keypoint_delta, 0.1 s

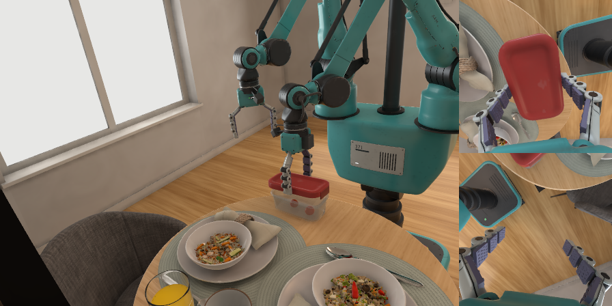R 32 402 1022, 0 100 0, -100 0 -6, 116. L 134 489 812, -3 100 -9, 66 9 75, 97. Camera 1328, -6 41 91, 99 14 0

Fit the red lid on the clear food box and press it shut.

R500500500 L500515501496499496502500504
